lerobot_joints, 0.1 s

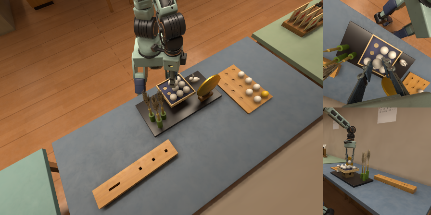R joints 16 -3 40 124 3 59 -56, 331 140 177, -1 1 -100, -98 21 1, 35. Torso joints 276. Base. Camera 793 139 772, -47 -8 -88, -2 100 -8
{"j1.pos": 16.3, "j2.pos": -3.1, "j3.pos": 39.5, "j4.pos": 124.2, "j5.pos": 3.1, "j6.pos": 58.9, "j7.pos": -56.4, "grip.pos": 25, "t1.pos": 276.2, "forward.pos": 0.0, "left.pos": 0.0, "turn_left.pos": 0.0}

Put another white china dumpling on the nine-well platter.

{"j1.pos": 17.6, "j2.pos": -0.9, "j3.pos": 37.8, "j4.pos": 126.1, "j5.pos": 0.8, "j6.pos": 55.2, "j7.pos": -58.2, "grip.pos": 22, "t1.pos": 276.2, "forward.pos": -0.1, "left.pos": 0.2, "turn_left.pos": 0.0}
